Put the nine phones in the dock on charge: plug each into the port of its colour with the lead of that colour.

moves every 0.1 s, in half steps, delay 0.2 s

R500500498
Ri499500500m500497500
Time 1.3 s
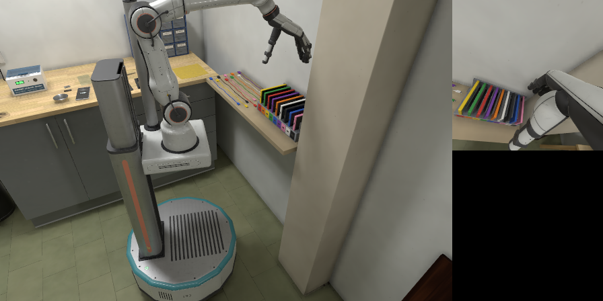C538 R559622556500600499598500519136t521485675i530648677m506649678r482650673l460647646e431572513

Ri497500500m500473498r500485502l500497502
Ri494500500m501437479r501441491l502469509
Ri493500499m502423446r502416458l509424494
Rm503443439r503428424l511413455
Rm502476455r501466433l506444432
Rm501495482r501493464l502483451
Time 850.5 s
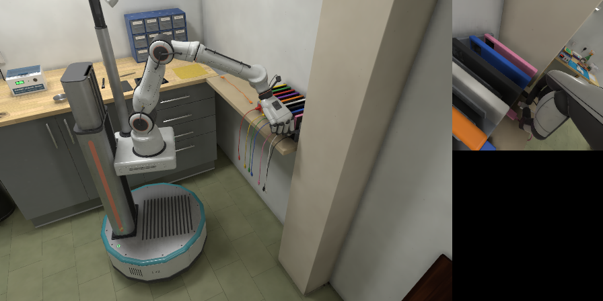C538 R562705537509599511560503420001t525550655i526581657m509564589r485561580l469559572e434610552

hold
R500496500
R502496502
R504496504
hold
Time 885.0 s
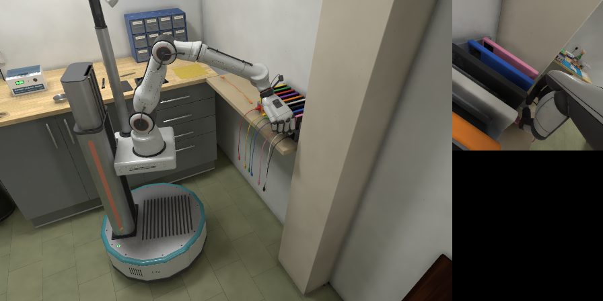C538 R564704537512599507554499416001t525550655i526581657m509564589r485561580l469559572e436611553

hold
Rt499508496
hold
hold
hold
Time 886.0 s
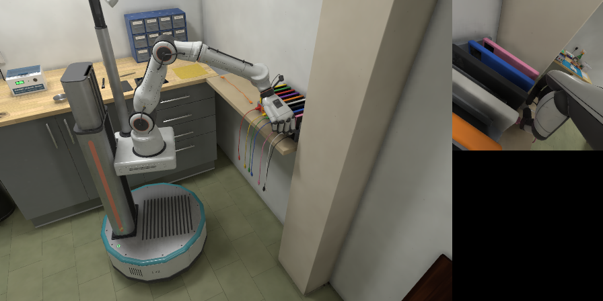C538 R565704538512599507554499416001t523550655i526581657m509564589r485561580l469559572e436611554

hold
hold
hold
R500498500
hold
hold
R498498500
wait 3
Rt502508496
R500498498
hold
hold
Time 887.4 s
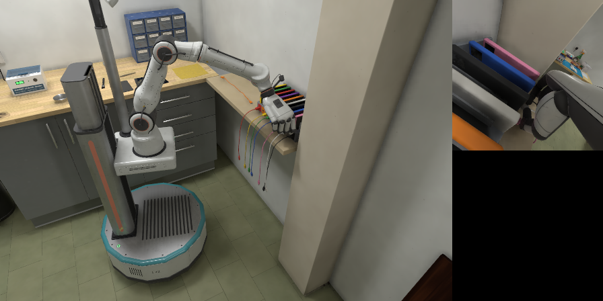C538 R565704538512599507554499416001t523550655i526581657m509564589r485561580l469559572e437612554

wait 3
R498498498
hold
hold
R500498498
hold
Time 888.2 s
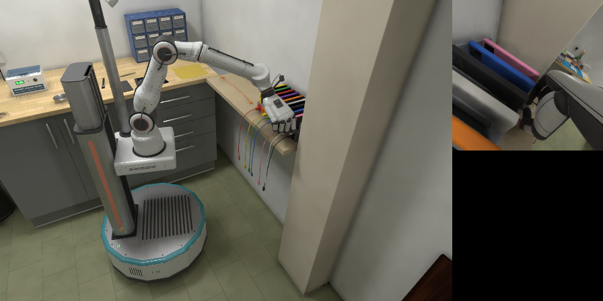C538 R565704537512599507554499416001t524550655i526581657m509564589r485561580l469559572e437612553

hold
hold
R498498498
R498498496
hold
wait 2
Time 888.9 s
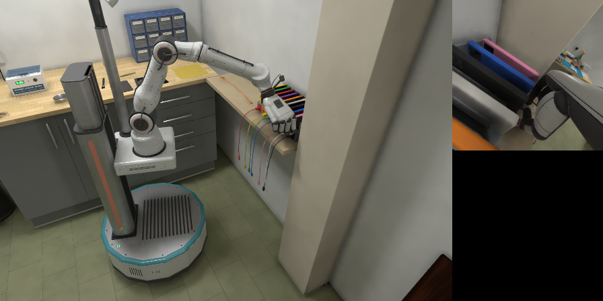C538 R566704537512599507554499416001t523550655i526581657m509564589r485561580l469559572e437612553

hold
Rt503508496
hold
hold
hold
R500498500
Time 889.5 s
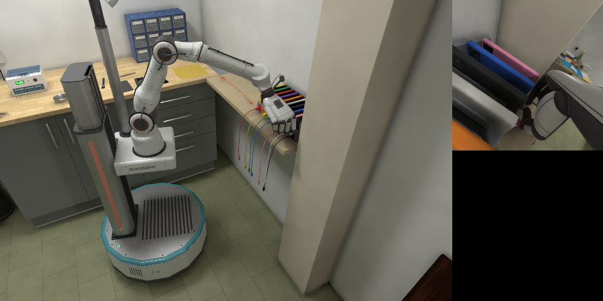C538 R566704537512599507554499416001t524550655i526581657m509564589r485561580l469559572e437612553

hold
hold
hold
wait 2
R498498502500504500500
R498498502500508500500
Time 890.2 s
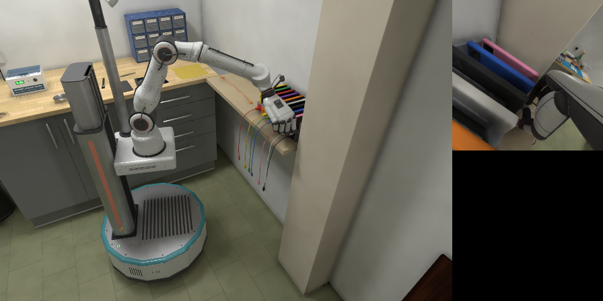C538 R566704537512599507554499416001t525550655i526581657m509564589r485561580l469559572e437612553

R498500502500510500500
R498498502500510500500
R498498504500510500500
R498498504500508500500
hold
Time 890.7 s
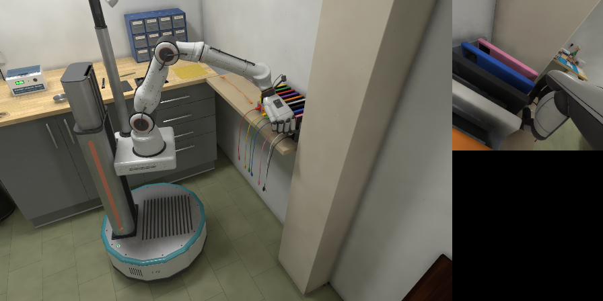C538 R565704537513599506548499412001t525550655i526581657m509564589r485561580l469559572e438612554

hold
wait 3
R498498500
hold
R498498498
hold
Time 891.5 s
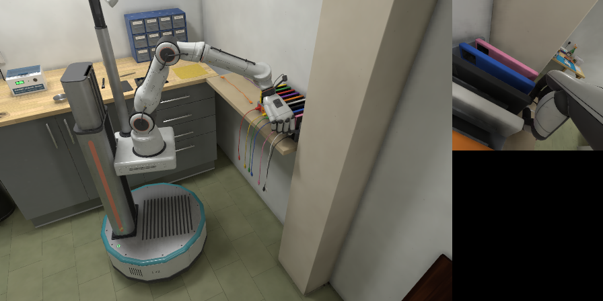C538 R565704538513599505545499411001t525550655i526581657m509564589r485561580l469559572e439613554

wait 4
R498498498
hold
hold
hold
R500498498
hold
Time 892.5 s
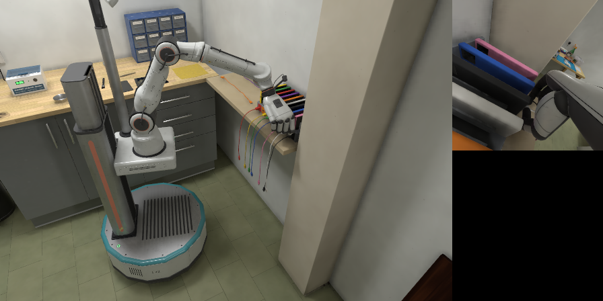C538 R565704537513599505545499411001t525550655i526581657m509564589r485561580l469559572e439613554

hold
hold
R498498498504502502500
R498496498508500503500
R500496498510500503500
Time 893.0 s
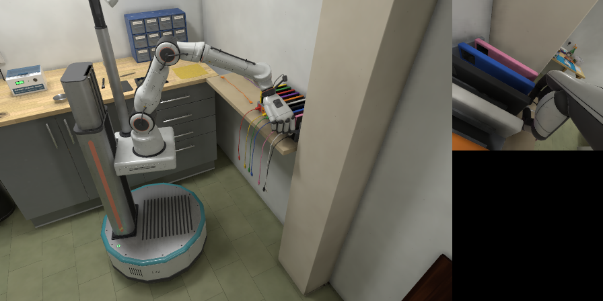C538 R565704537513599506545499411001t524550655i526581657m509564589r485561580l469559572e439613554

R500496498508500503500
hold
R498498500502500500500
R498498500
hold
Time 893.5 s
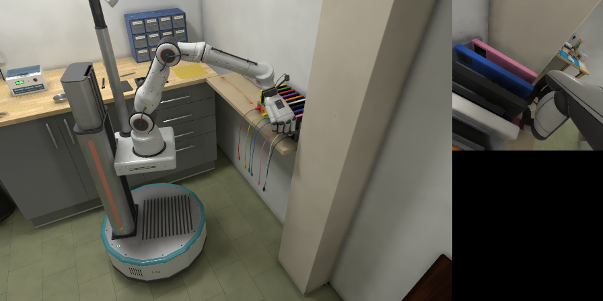C538 R565704537510599512545506411001t524550655i526581657m509564589r485561580l469559572e440613553

hold
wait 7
R498498500498500500500t502510496i502490495
R498498502496500498500t502511495i502490494
R498498504494500497500i502489494
hold
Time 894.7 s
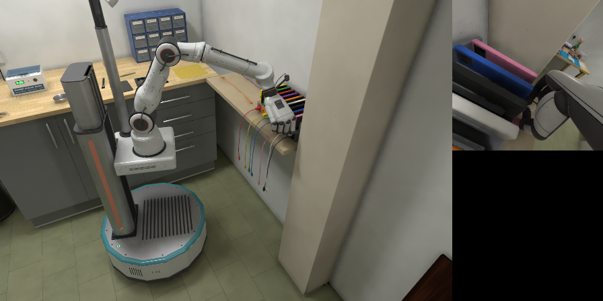C538 R565704537510599512545506411001t525550655i526581657m509564589r485561580l469559572e440613553

R498498502498500498500
R498498502498500500500
hold
hold
hold
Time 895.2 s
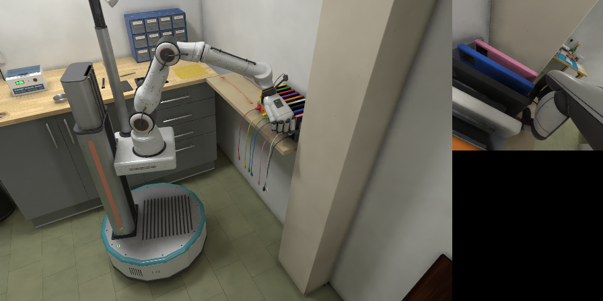C538 R565704538512599508545502411001t525550655i526581657m509564589r485561580l469559572e439613554

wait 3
R498498502
hold
hold
R500500502
hold
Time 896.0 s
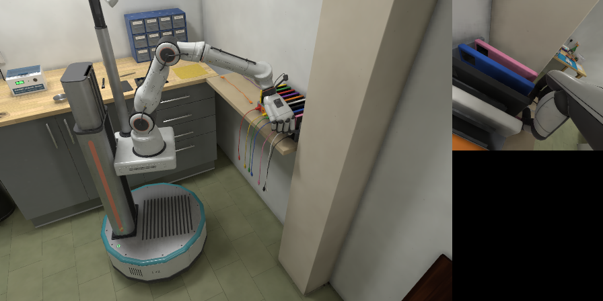C538 R565704538512599508545502411001t525550655i526581657m509564589r485561580l469559572e439613554

hold
hold
R498498500500500496500
R498498500500500494500
R498498502500500494500
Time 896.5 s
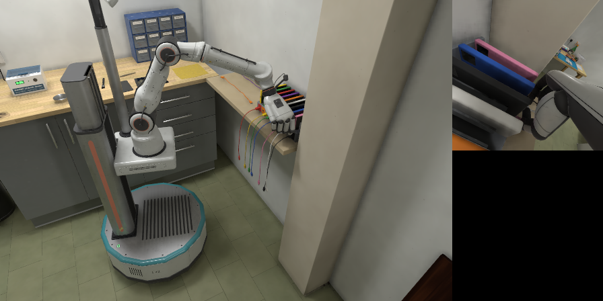C538 R565704538512599508545502411001t525550655i526581657m509564589r485561580l469559572e439613554

R498498502500500494500
hold
R498498500500500498500
hold
hold
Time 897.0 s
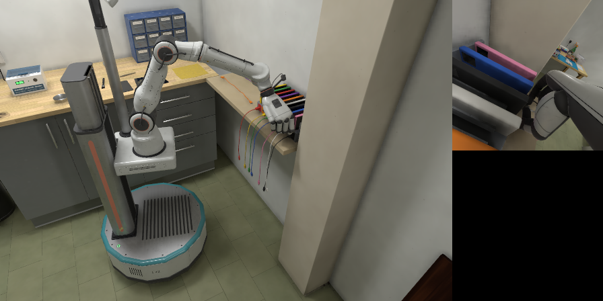C538 R565704538516598508545500411001t525550655i526581657m509564589r485561580l469559572e437612554

hold
Rt502514494i502487493
R500498498
R502498498t502515493i502486492
hold
R500500502
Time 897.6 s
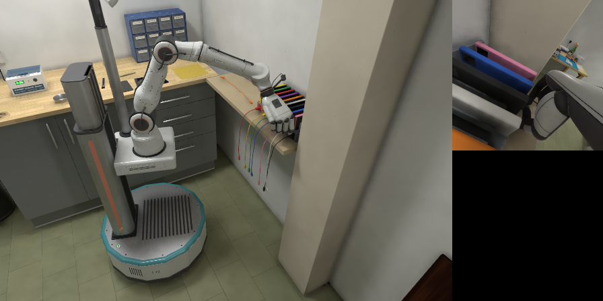C538 R566704538517598508545500411001t524550655i526581657m509564589r485561580l469559572e437612554

hold
R500500504
R500498504
hold
hold
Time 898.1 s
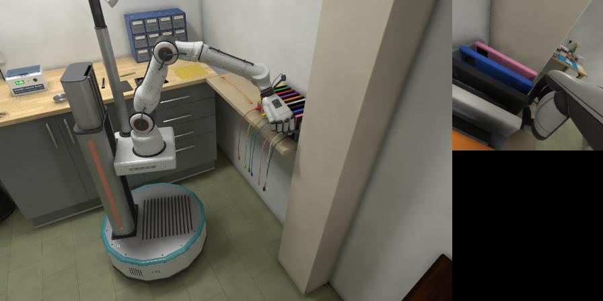C538 R566704538517598508545500411001t524550655i526581657m509564589r485561580l469559572e437612554

hold
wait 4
R500498502500502498500
R500500500502506496500
R500500502502508496500
R500500502502506496500
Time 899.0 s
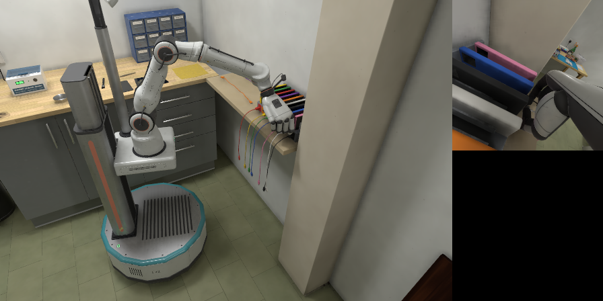C538 R566704538517598508544499410001t524550655i526581657m509564589r485561580l469559572e437612554

R500498502502506496500
R500498500502506496500
R500500500502504496500
hold
R500498500
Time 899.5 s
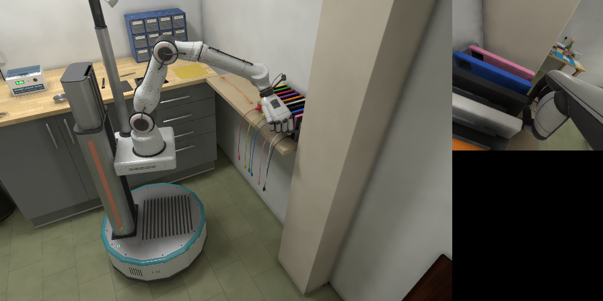C538 R566704538521597509539500408001t523550655i526581657m509564589r485561580l469559572e437612554

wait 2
Rt505518491i503484491
R502498500t505519490i503483490
hold
R502498502
hold
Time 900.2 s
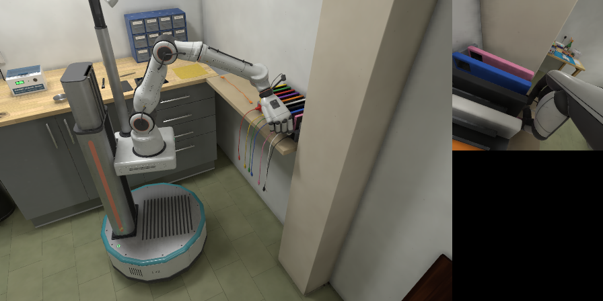C538 R566704538522597509538500408001t523550655i526581657m509564589r485561580l469559572e437612554

R502498504
hold
R504498502
hold
hold
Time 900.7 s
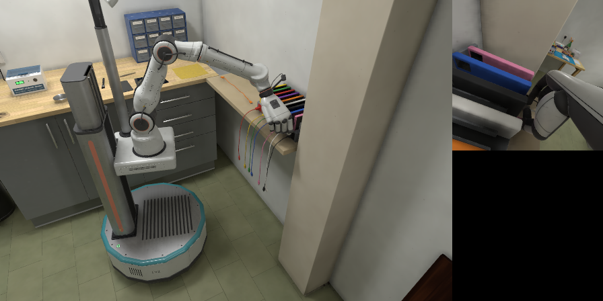C538 R566704538522597509538500408001t523550655i526581657m509564589r485561580l469559572e437612554

hold
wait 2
R502498504496500498500
R502498504492500497500t506520490
R502498504492500497500
R502498504492500497500
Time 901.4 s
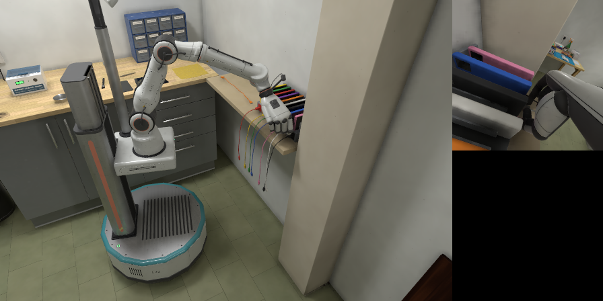C538 R566704538523597507538498408001t523550655i526581657m509564589r485561580l469559572e437612555

hold
R504498502498500498500
hold
hold
hold
